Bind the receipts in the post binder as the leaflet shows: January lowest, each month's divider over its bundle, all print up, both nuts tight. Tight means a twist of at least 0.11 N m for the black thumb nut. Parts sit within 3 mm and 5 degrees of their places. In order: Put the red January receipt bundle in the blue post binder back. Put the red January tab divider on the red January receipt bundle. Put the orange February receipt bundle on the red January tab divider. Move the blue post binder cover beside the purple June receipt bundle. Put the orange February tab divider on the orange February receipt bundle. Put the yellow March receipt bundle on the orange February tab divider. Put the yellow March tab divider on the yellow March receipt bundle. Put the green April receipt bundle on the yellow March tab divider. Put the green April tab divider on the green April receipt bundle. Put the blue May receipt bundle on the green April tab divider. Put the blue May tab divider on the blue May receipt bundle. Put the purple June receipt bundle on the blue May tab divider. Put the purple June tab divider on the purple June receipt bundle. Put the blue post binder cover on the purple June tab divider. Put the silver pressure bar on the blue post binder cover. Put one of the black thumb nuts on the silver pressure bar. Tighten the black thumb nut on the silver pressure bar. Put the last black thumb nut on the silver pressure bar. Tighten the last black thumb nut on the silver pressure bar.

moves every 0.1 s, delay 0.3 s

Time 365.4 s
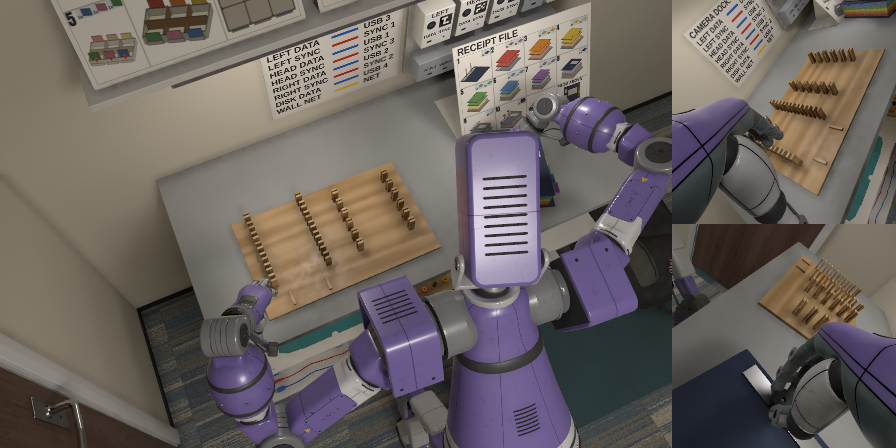C562 R595839469500600500410500457012t515533623i523560624m505562624r490543556e658770428 L450797355500600500482500402096t515512623i521394624m504394625r487393622e459811297

R500500500500514500500t503529487m501487494
R500500500500511500500
hold
hold
R500500500500520500500i497486494
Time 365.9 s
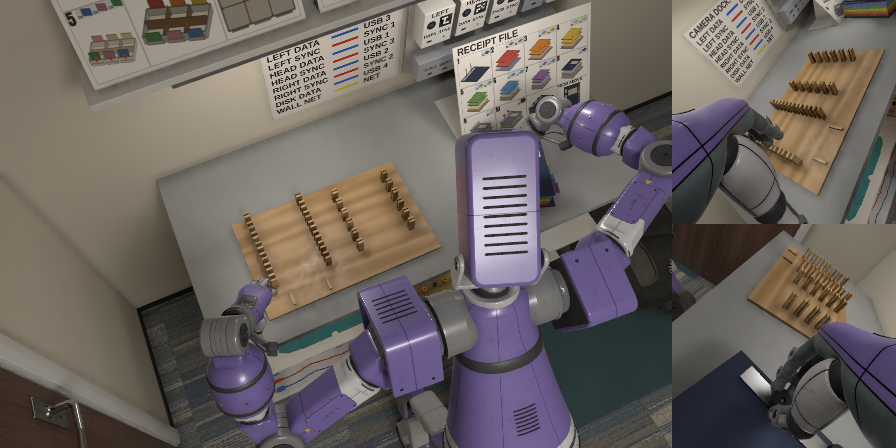C562 R595839469500600500405500468013t515533623i524560624m506562624r490543556e660771426 L450797355500600500482500402096t515512623i521394624m504394625r487393622e459811297

R499500500500536500500
R500500500501528501500
R500500501
hold
hold
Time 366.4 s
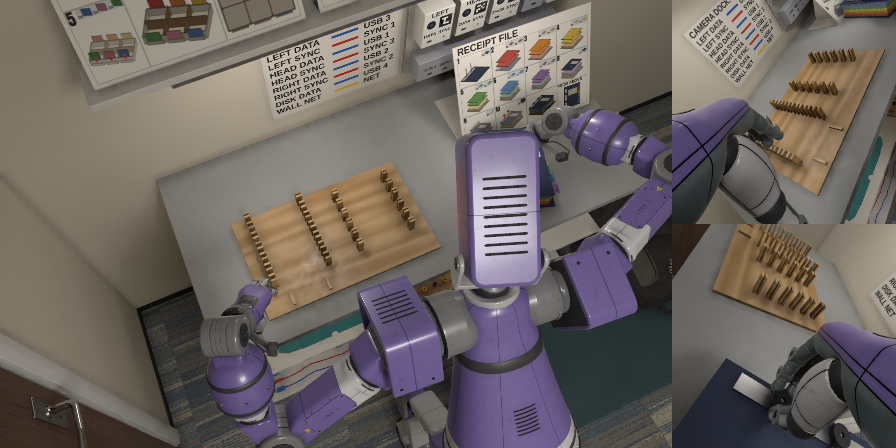C562 R595839469500600500400500500013t515533623i523560624m506562625r490543556e665771421 L450797354500600500482500402096t515512623i521394624m504394625r487393622e459811297

R500500501500496500500t503523491i498488496m499489495
R500500501500489500500t501508498i499496499m500496499
R500500501500472499500t500499500i500501500m500501500
R500500501500456499500t499499500i500501500
R500501501499447500500t499498500i500501500m501502500
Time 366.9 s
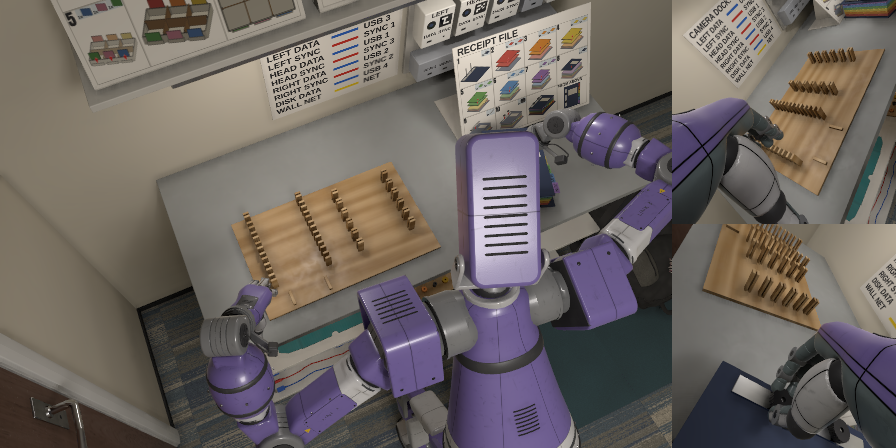C562 R595839469500600500400500500013t515533623i523560624m506562625r490543556e667771420 L450797355500600500482500402096t515512623i521394624m504394625r487393622e459811297

R500501500499445500500t499498500i500501500m501502500
R500500500500444500500t499493500i500505500m500505500r500499502e458498532
R500500500500445500500t499493500i500507500m500505500r500499505
R500499500500446499500t500495500i500506500r500497506
R500500500500445499500t500499500i500501500m500500501r500498506
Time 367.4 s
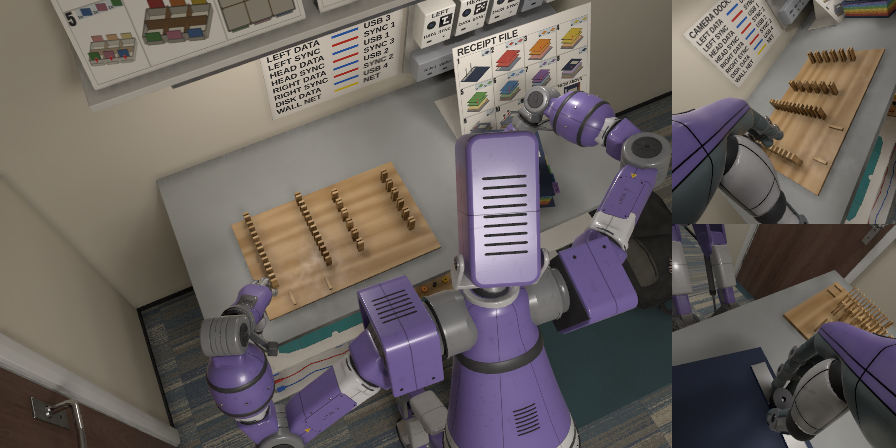C562 R595840470500600500432500427020t515530624i524564625m507566625r490543556e653772432 L450797355500600500482500402096t515512623i521394624m504394625r487393622e459811297

R500500501500446499500m500499500r500499505
R500500501500446499500r500500504e474494511
R499500500500446499500
R499500500500449499500
R500499500500467499500
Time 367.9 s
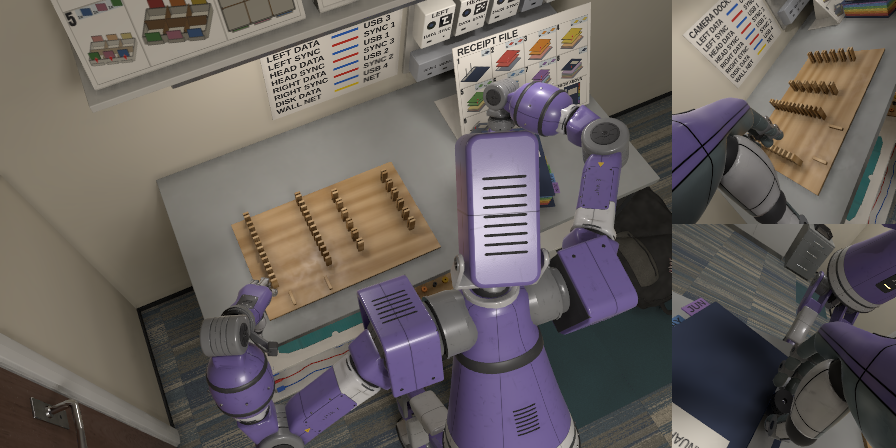C562 R595840470499600501524501403029t515524624i524569625m506569625r490540564e633771442 L450797355500600500482500402096t515512623i521394624m504394625r487393622e459811297

hold
R500500500
hold
Rt500501500i500499500m500498500
Rt500507500i500493500m500492500
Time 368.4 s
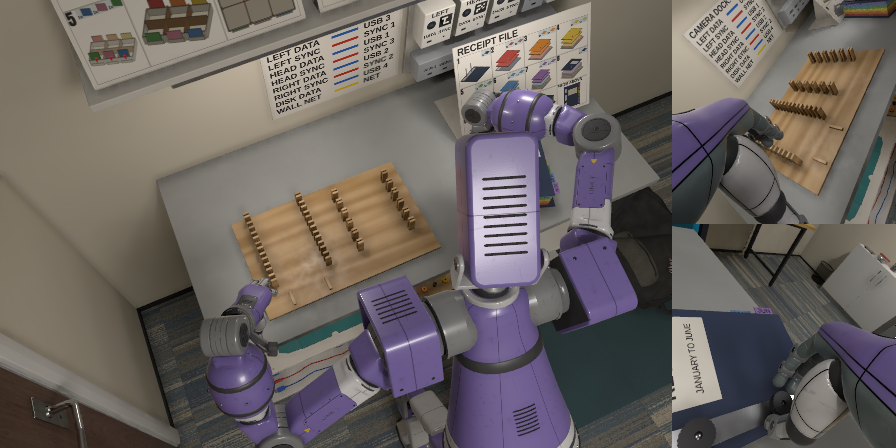C562 R595839470500600500574500433029t515525624i524568625m506569625r490540566e628768443 L450797355500600500482500402096t515512623i521394624m504394625r487393622e459811297

Rt501502500i500499500m500499500
Rt502515496i499493498m499493497r500500498
Rt500498500i500498500m500497500r500500501
Rt500497501r500500501
Rt500501500i500502501m500501500r500500501
Rt502518495i499495498m500494497r500500498
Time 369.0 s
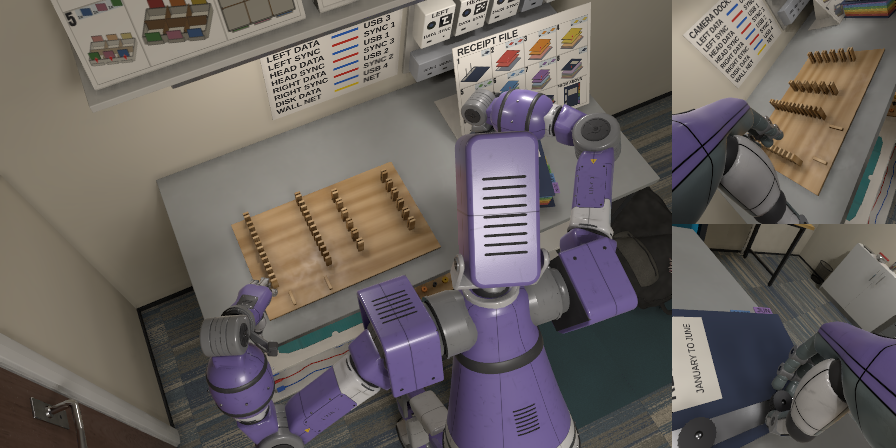C562 R595839470500600500574500432020t515529624i524564625m506564624r490540565e628768443 L450797355500600500482500402096t515512623i521394624m504394625r487393622e459811297

Rt502523493i499492497m499492496r500500497
Rt501516495i499495498m500493497r500500497
R501500499500503500500t501518494i499494498m500491496r500500497
R501500499500517500500t502522492i498492497m500489495r500500497
R501500499500533500500t502526489i498490496m499487494r500500497e503504500
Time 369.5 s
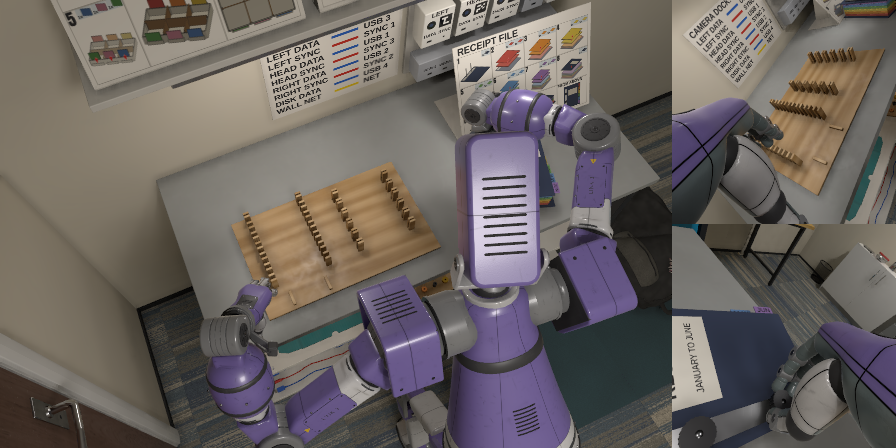C562 R595839470500600500574500432015t516531623i523561624m506563624r490540564e628768443 L450797355500600500482500402096t515512623i521394624m504394625r487393622e459811297

R501500499499541500500t503529487i498489496m499485493r500501497
R500500499499540500500t503532484i498487495m499484492r500501497
R500500499500525500500t503533484m499483492r500501497
Rt503534483i498485494m499480490
R499499499t501531486i498486495m500481491r500501498
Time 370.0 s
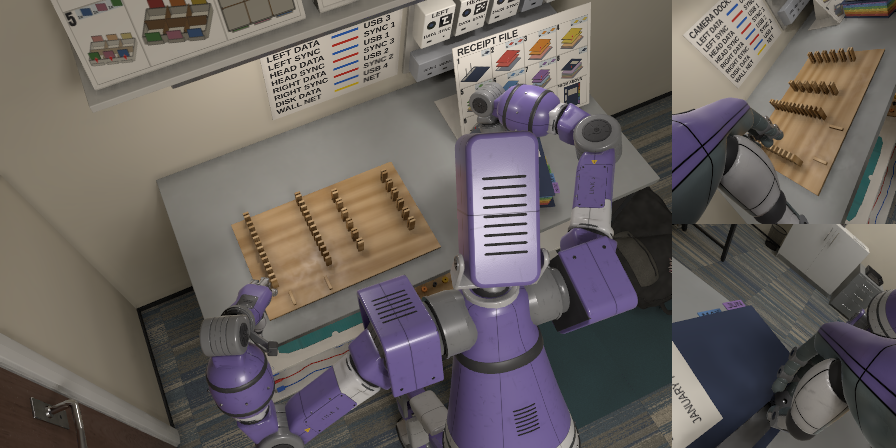C562 R595840470500600500542500409013t516533623i523560623m506562624r490541560e630770443 L450797355500600500482500402096t515512623i521394624m504394625r487393622e459811297

R499499499500500500500t501532485m501481491
Rt501534483i498486495m500480491r500501499
R499500500500503501500
R499500500500515501500t500533484m500481491r500501500
R498500499500526500500t498530485i499488495
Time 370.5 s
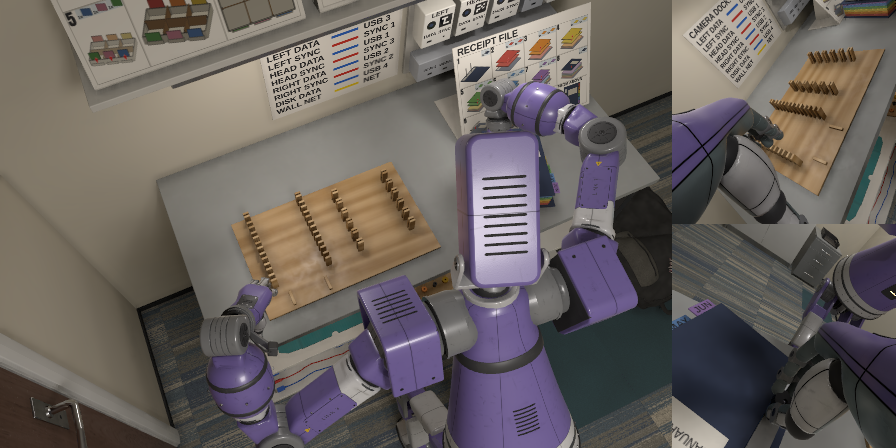C562 R595839470500600500520500402011t518534623i523558624m506562624r490542556e632771442 L450797355500600500482500402096t515512623i521394624m504394625r487393622e459811297

R498499500500521500500t494526487
R499500500t492520491i499493497m501487494r500500499
R499500500t492518493i498496498m500488495
Rt493520492i498496498
Rt496516494
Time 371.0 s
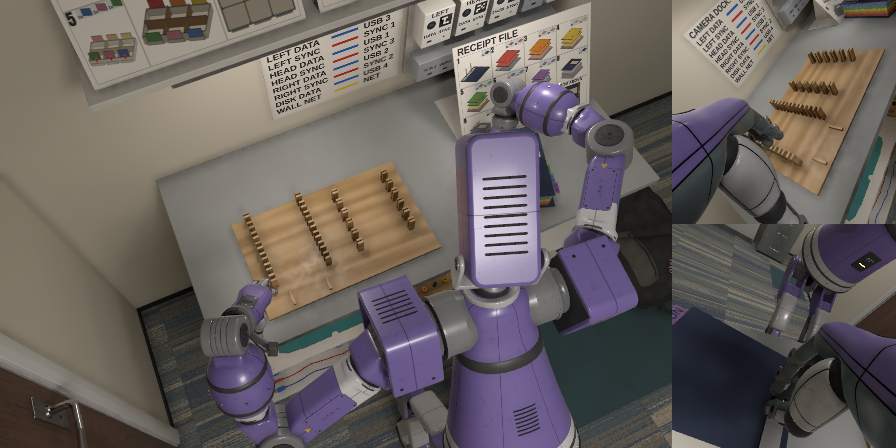C562 R595839470500600500494500400009t520536623i524557624m506562625r490543556e636772441 L450797355500600500482500402096t515512623i521394624m504394625r487393622e459811297

Rt500506498i500499499m500495498
Rt502500500i501500500m499500500
Rt501499500i501501500m500501500
Rt501499500i500502501m500502500
Rt500498499i500503500
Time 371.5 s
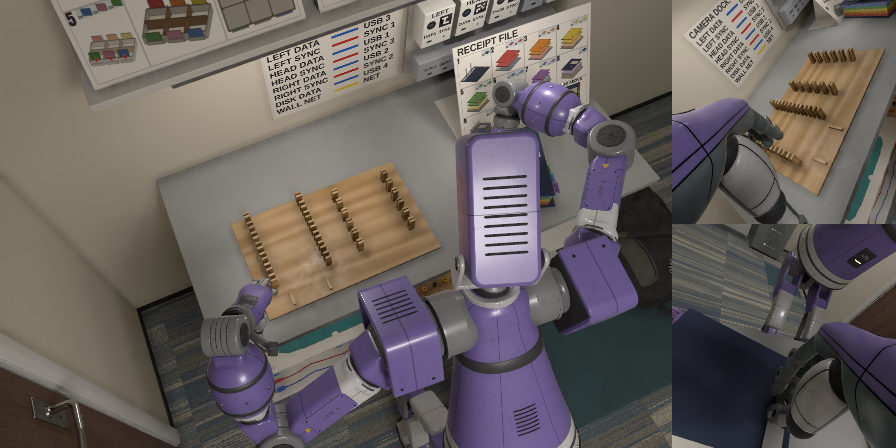C562 R596839470500600500492500400011t517534623i523556623m506563625r490543555e636772441 L450797355500600500482500402096t515512623i521394624m504394625r487393622e459811297

Rt499494500i500506501m500505500r500499502
Rt497493501i500509501r500499505
Rt497495501i500510501m500502500r500499505
Rt498498501i499505501r500499505
R500500500500499500500i499501501r500499505
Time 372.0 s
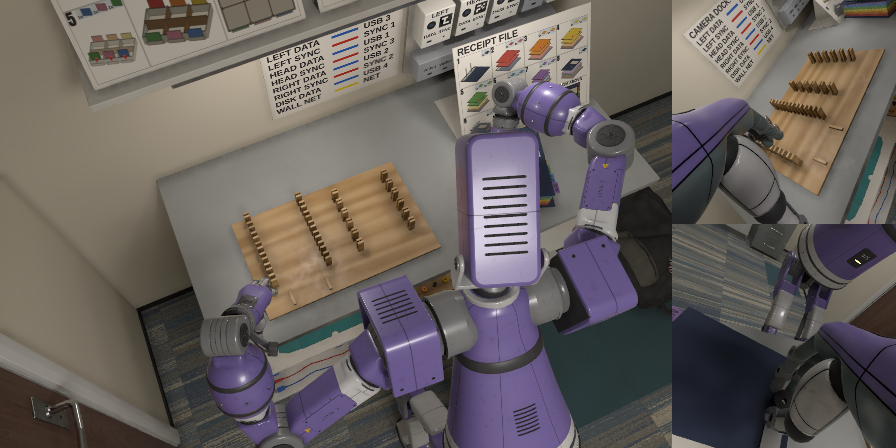C562 R595839470500600500492500400021t518529623i525562624m506568625r490543556e636772441 L450797355500600500482500402096t515512623i521394624m504394625r487393622e459811297

R500500500500491500500r500499505
R500500500500481500500r500499504e489494504
R499500500500468500500
R499500500500460500500
R500500500500472499500
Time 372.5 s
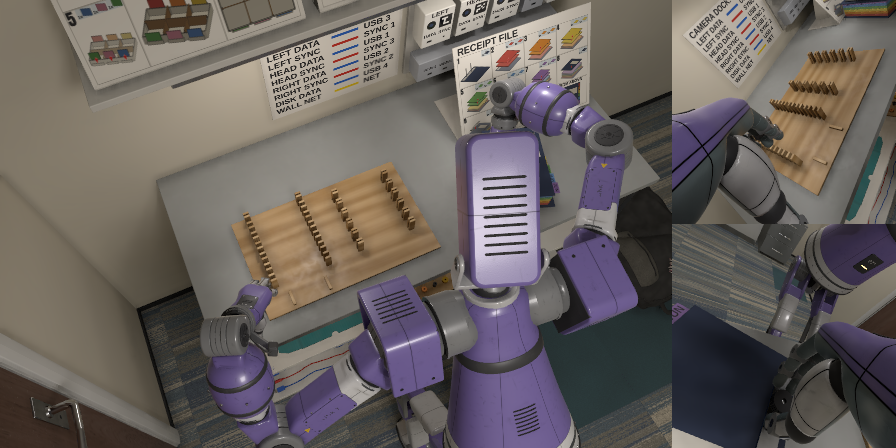C562 R595839470500600500501500400028t516525624i524568626m506568625r490541564e635772441 L450797355500600500482500402096t515512623i521394624m504394625r487393622e459811297

R500500500500489499500
R500500500
hold
Rt499503500i500496500m501497500
Rt499505500i500494500m501495500
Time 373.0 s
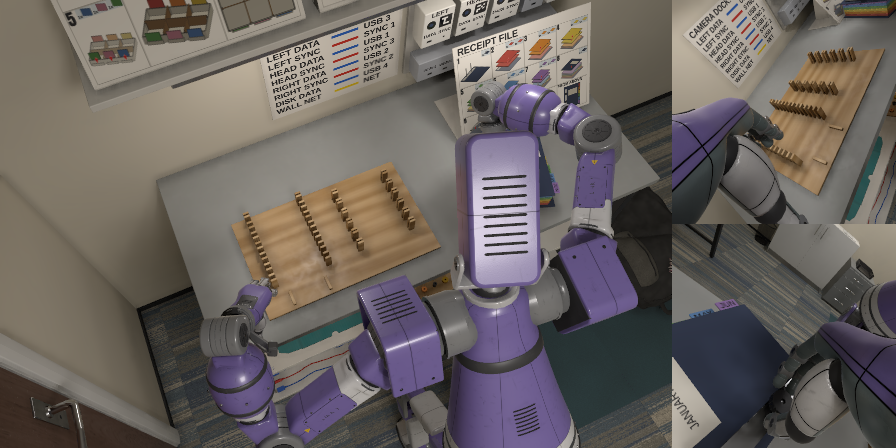C562 R595839470500600500544500410028t516525624i524568626m506568625r490540566e629770443 L450797355500600500482500402096t515512623i521394624m504394625r487393622e459811297

Ri500494500m500495500
Rt500505500i500495500m500495500
Rt500501500i500499500m499500500
Rt502515495i499493497m500494497r500500499
Rt503528488i498486494m499487493r500500497
Rt504531486i498485494m499485493
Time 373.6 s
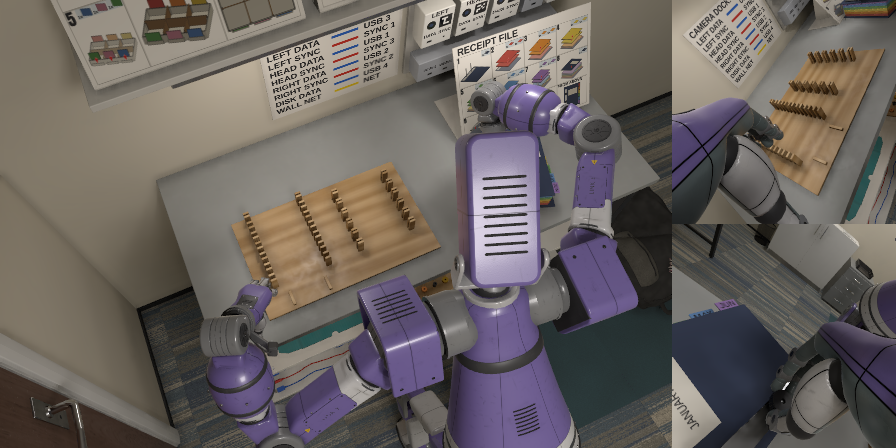C562 R595839470500600500543500410018t515530625i524562626m506564625r490540566e629770443 L450797355500600500482500402096t515512623i521394624m504394625r487393622e459811297

R500500500500502500500t503530486i497485494m499485493r500500497
R500499499500515500500t503531486i497484494m500484493r500500497
R500499499500530500500i497485494
R500500499500537501500t503529488m499485494r500500497
R500500500500535501500t503526490i497488496m498487495r500501497
R500499500500522500500t502522492i498490497m499489496
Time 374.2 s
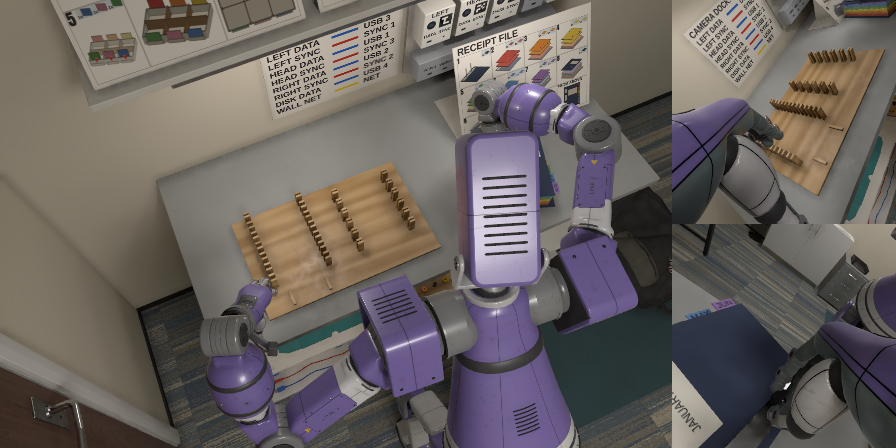C562 R595840470500600500535500406013t515533624i524559625m506562624r490540562e630770443 L450797355500600500482500402096t515512623i521394624m504394625r487393622e459811297

R500500500500508500500t502519493i498491497m500490496r500501498
Rt501516494i498492497m500492496r500501498
Rt501514495i498493497m500493497
R500500500500502500500t501513496i499494498r500501499
R499500500500515500500t502518494i499492497m500490496r500501499
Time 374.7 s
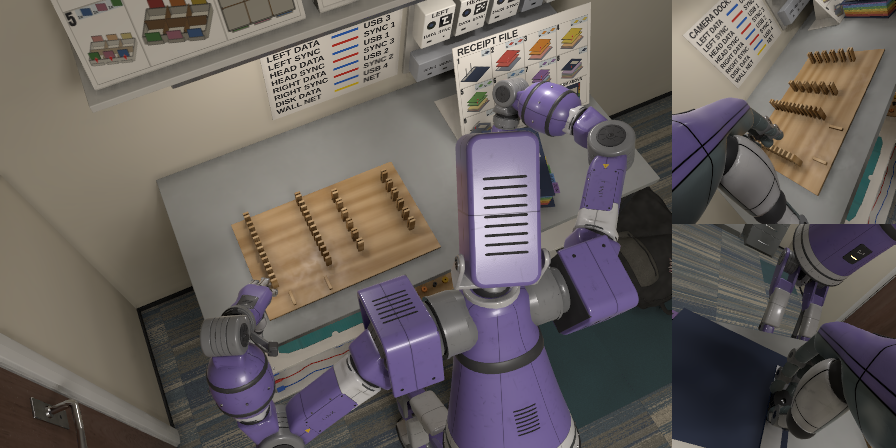C562 R595839470500600500489500401013t515533624i524559625m506563625r490541558e636772441 L450797355500600500482500402096t515512623i521394624m504394625r487393622e459811297

R500500500500527500500t502522492i498489496m499488495e517497491
R500500500500522500500t502524491
Rt502525491i498488496m499487495
hold
hold
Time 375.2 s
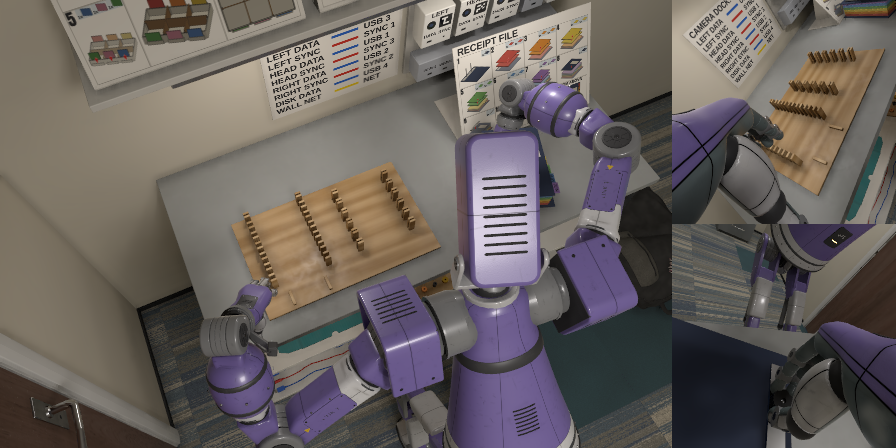C562 R595840470500600500469500405014t515532624i524559625m506563625r490543556e640772439 L450797355500600500482500402096t515512623i521394624m504394625r487393622e459811297

R500500501501515500500t502522492i498489496m500488495
R500500501501528500500t501519493i498490496m500489495
R500500500500522501500t501517494i498491497m500490496
R500500501500509501500t501516495i498492497
Rt502515495m500490496
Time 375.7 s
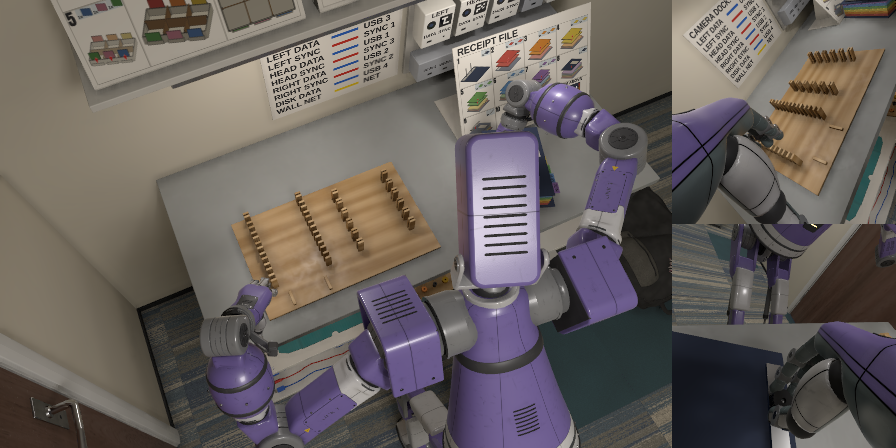C562 R595839470500600500455500411013t515533624i524559625m505563625r490543556e643771438 L450797355500600500482500402096t515512623i521394624m504394625r487393622e459811297

Ri498493497
R500500501500503500500t501515495m500491496
R500500501500515500500t501516495i498492497m500490496
R500500501500527500500t501519494i498490497m500489496
R500500501501521500500t501521493m500488495
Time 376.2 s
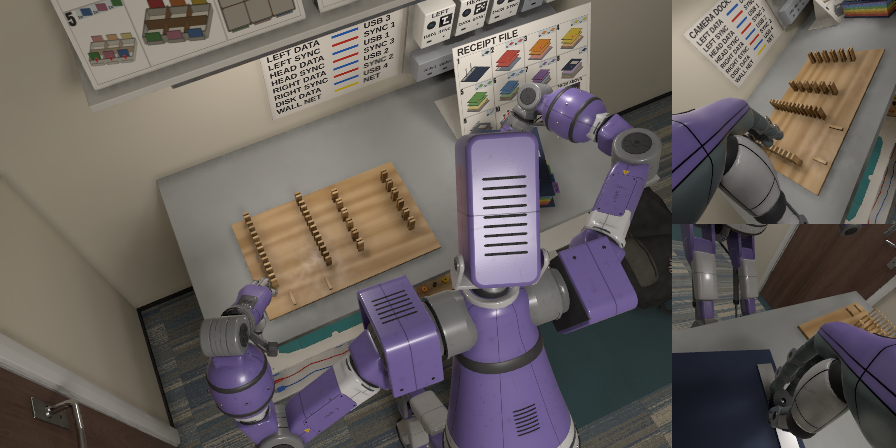C562 R595839470500600500438499422014t515532624i524559625m506563625r490543556e648772435 L450797355500600500482500402096t515512623i521394624m504394625r487393622e459811297

Rm499488495
R500500501500502500500t501519493
Rt501517494i498491497m499489495
Rt501516495i498492497m500490496
R500500501500502500500t501514495
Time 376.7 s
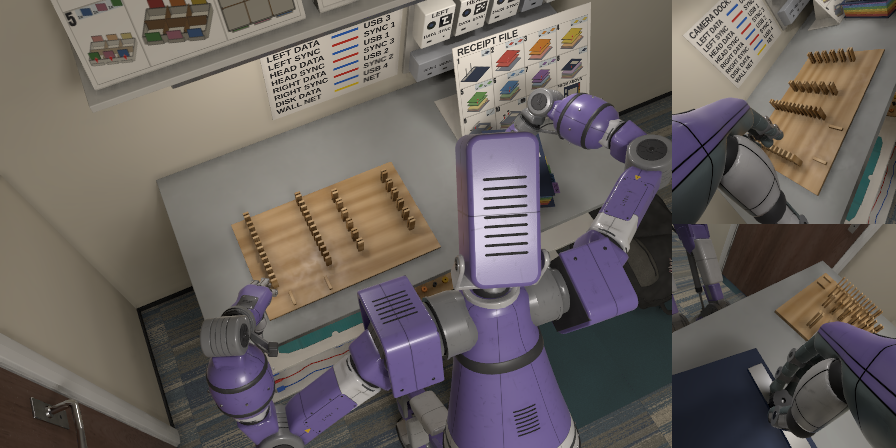C562 R595839469500600500419500441013t515533624i524559625m507563625r490543556e654772431 L450797354500600500482500402096t515512623i521394624m504394625r487393622e459811297

R500500501500515500500
R500500501501527500500i498493497m499491496
R500500501501521500500t501516495m499491496
Rt501518494i498491497m499489496
R500500502t502521493i498489497m499488495
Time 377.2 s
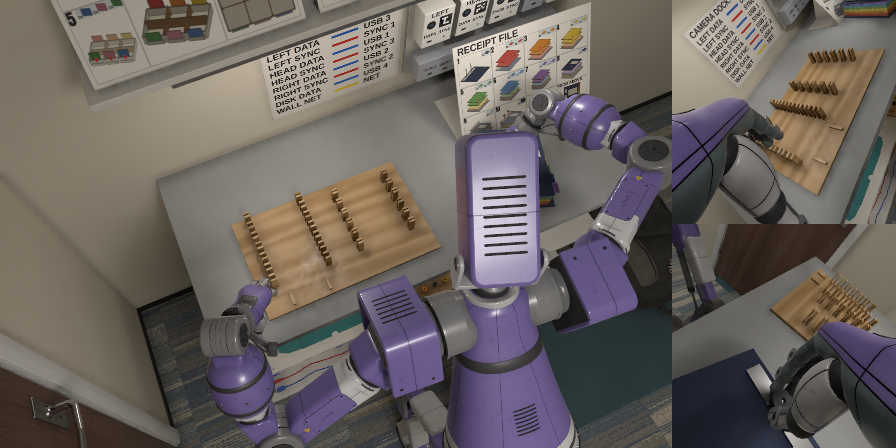C562 R595839469500600499414499450014t515532624i524559625m507563625r490543556e657772429 L450797355500600500482500402096t515512623i521394624m504394625r487393622e459811297

Rt502523491i498488496m499487494
R500500502500503500500t502522492i498489496
R500500502500516500500t501521493m500488495
R500500502500527500500t501520493i498490496m500489495e515497484
R501500502501521500500t500519494i498491497
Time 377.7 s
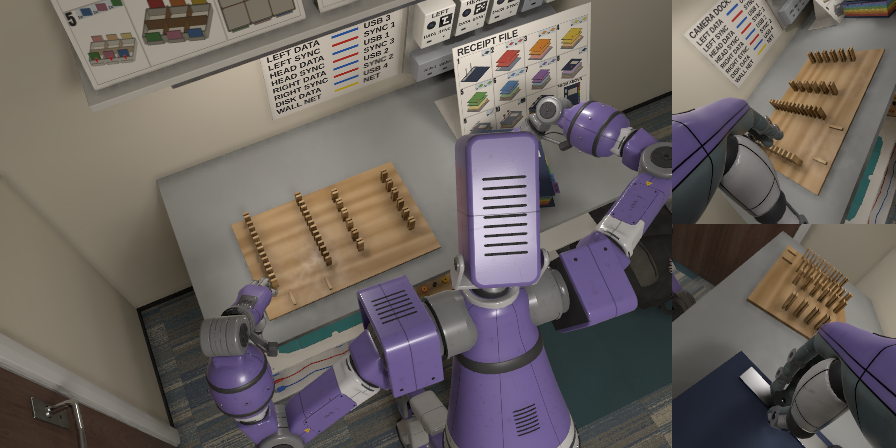C562 R595839469500600500406500466013t515532624i524559625m506563625r490543556e661772426 L450797355500600500482500402096t515512623i521394624m504394625r487393622e459811297

Rt500518494m499490496
Rt500517494i498491497
Rt500516494i499492497m499491496
R501500502500502500500t499515495
R501500502500516499500
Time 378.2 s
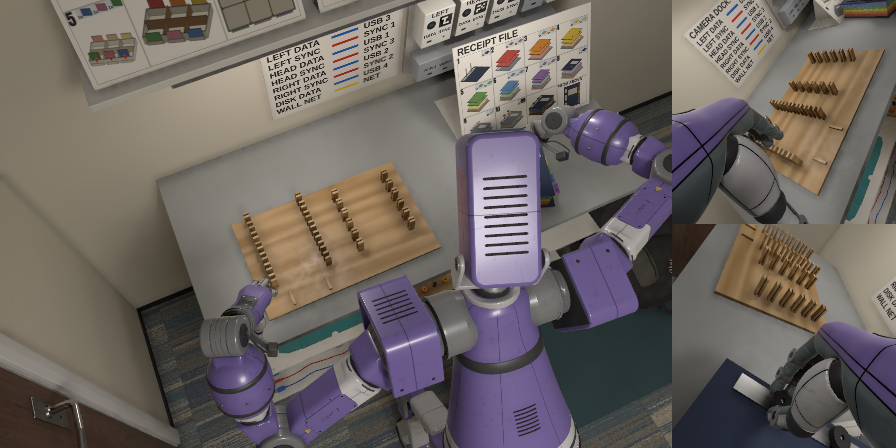C562 R595839469500600500400500494014t516532624i524560625m507562625r490543556e665771421 L450797354500600500482500402096t515512623i521394624m504394625r487393622e459811297

R501500502500527499500t500518494i498491497m500490496
R501500501501522500500t500520493m499489495
Ri498490497
R501500502
hold
